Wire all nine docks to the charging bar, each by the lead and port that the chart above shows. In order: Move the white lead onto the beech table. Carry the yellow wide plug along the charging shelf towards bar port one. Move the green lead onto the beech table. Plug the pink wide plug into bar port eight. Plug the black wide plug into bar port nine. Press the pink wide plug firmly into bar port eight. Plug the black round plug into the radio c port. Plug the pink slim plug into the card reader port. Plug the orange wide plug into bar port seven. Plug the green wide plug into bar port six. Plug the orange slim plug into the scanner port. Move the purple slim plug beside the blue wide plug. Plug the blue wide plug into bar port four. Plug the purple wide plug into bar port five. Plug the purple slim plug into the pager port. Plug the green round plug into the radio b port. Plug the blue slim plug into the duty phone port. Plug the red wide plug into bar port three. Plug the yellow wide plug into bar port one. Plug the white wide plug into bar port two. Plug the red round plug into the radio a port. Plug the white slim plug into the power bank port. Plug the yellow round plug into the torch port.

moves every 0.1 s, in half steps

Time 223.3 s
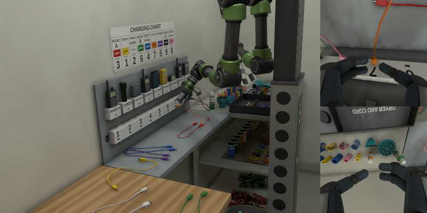C515 R608601808480597510452499413021t500481629i512519631m488519631e635572708 L523624725465587534440507420021t500519629i512481630m488481630e575571637

hold
B498503500
B491513500
B482526500
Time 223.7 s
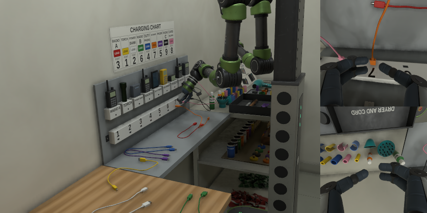C515 R609602806480598510452499413021t500481629i512519631m488519631e636572706 L523624723465588533440507420021t500519629i512481630m488481630e575571634

B474538500
L501494484502500502500 B469544500
B468546500
B471542500
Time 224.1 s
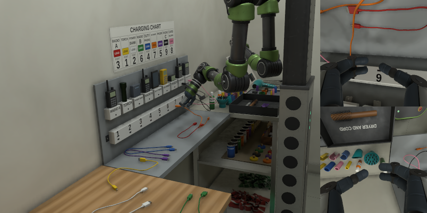C515 R611600781480597511452500412021t500481629i512519631m488519631e638572684 L526623697465587535440507420021t500519629i512481630m488481630e578571613

B477533499
B486520499
L500504512
hold
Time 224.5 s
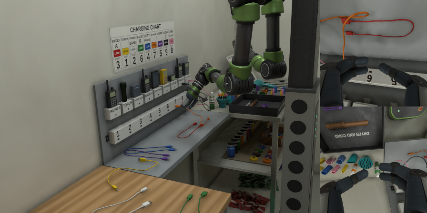C515 R612600773480597511451500413021t500481629i512519631m488519631e639572673 L527623690465587535440507420021t500519629i512481630m488481630e578571602

hold
hold
hold
hold
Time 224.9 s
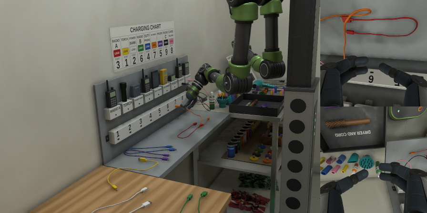C515 R612601775480597510451499413021t500481629i512519631m488519631e639572674 L527624692465587534440507420021t500519629i512481630m488481630e578571602

L481500479505488497500
L457506470509476496500
L426514450515458493500
L406518430521446492500
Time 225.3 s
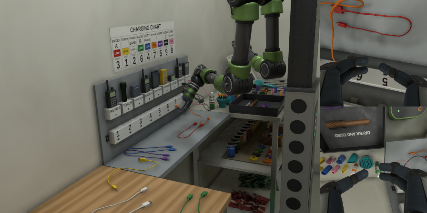C515 R612601774480597510451499413021t500481629i512519631m488519631e639572674 L519625685462586534454514412021t500519629i512481630m488481630e578571601

L393518408525434491500
L389518390527428490500
L392518377529422490500
L399520370527420492500
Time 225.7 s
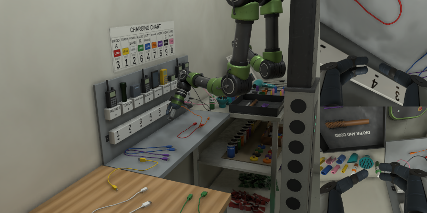C515 R612601774480597510451499413021t500481629i512519631m488519631e639572674 L499628667454584529495530405021t500519629i512481630m488481630e576572597

L406518364527418494500
L415518360525418495500
L425518356523418495500
L434520350524416497500
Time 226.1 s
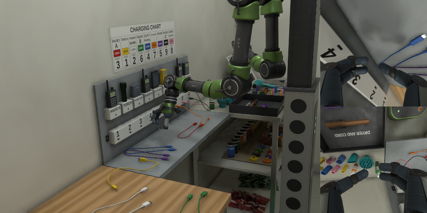C515 R612601774480597510451499413021t500481629i512519631m488519631e639572674 L485632643445582517540544419021t500519629i512481630m488481630e575572594

L445520346522416497500
L457518344522414497500
L467518341522412497500
L476518339522410497500
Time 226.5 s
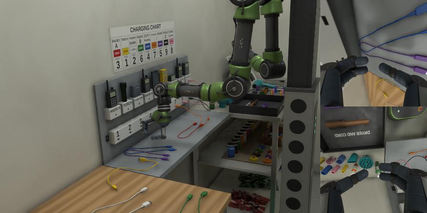C515 R612601774480597510451499413021t500481629i512519631m488519631e639572674 L477635616442582499574552456021t500519629i512481630m488481630e575572591

L489520339522410497500
L499520341520410498500
L510520343520408498500
L520520344520406498500
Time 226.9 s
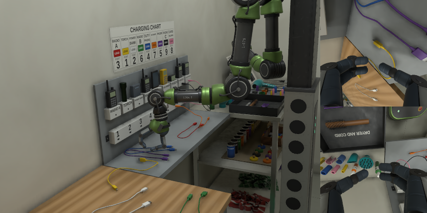C515 R612601774480597510451499413021t500481629i512519631m488519631e639572674 L476639588449584480585553507021t500519629i512481630m488481630e575572589

L530520349520406496500
L539520355520408496500
L549518363520408496500
L556518368519408494500
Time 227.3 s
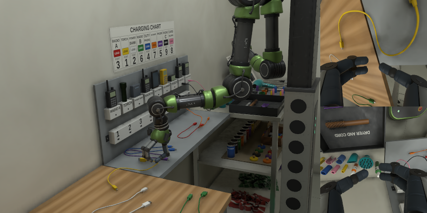C515 R612601774480597510451499413021t500481629i512519631m488519631e639572674 L482642566464588469571548551021t500519629i512481630m488481630e574572586

L562516377519408494500
L568516384519408494500
L573516393521408494500
L579514398523408493500
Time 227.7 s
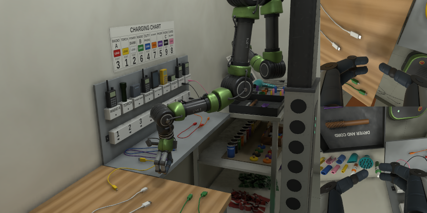C515 R612601774480597510451499413021t500481629i512519631m488519631e639572674 L495646543489594467528535589021t500519629i512481630m488481630e573572584

L581512407523408493500
L584510415525408493500
L586508423525410493500
L587506429527410492500
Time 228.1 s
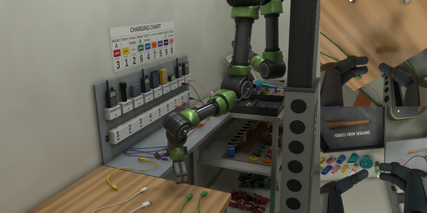C515 R612601774480597510451499413021t500481629i512519631m488519631e639572674 L508648530506598479484522596021t500519629i512481630m488481630e572572579

L587502437529412492500
L584500443531412493500
L574496454529422494500
L564496464526434497500
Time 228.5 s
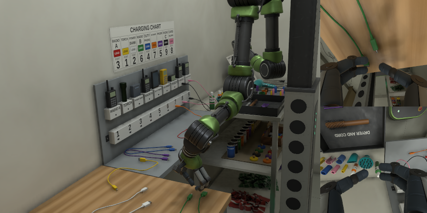C515 R612601774480597511451499413021t500481629i512519631m488519631e639572674 L524648520515599505434506575021t500519629i512481630m488481630e573571574

L550494475520450498500
L535494482514464499500
L520496490508480498500
hold
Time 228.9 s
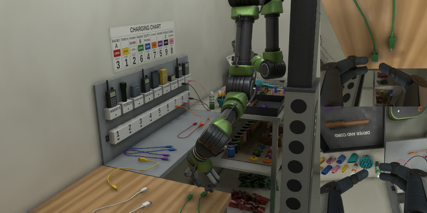C515 R612601774480597511451499413021t500481629i512519631m488519631e639572674 L529647517514598517420501560021t500519629i512481630m488481630e574571572

hold
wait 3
L502498502
L503498504
hold
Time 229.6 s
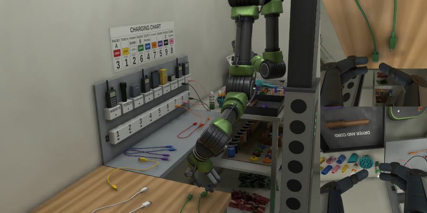C515 R612601774480597511451500413021t500481629i512519631m488519631e639572674 L529647518514598517420501560021t500519629i512481630m488481630e574571572

hold
hold
L500510502498500500500
L499522504
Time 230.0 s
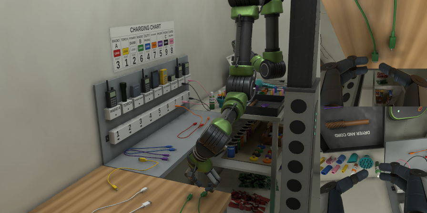C515 R612601774480597511451500413021t500481629i512519631m488519631e639572674 L529647518514598517420501560021t500519629i512481630m488481630e574571572

L499532504
L500532502
L502530500
L502524500
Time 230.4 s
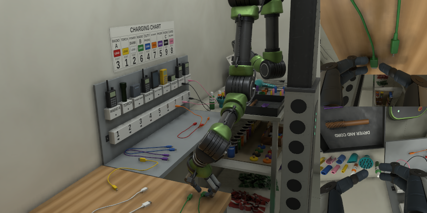C515 R612601774480597511451499413021t500481629i512519631m488519631e639572674 L529654518514598516420502560021t500519629i512481630m488481630e573571571

L502516500
hold
hold
hold
L500502500t500496500i500504500m500505500
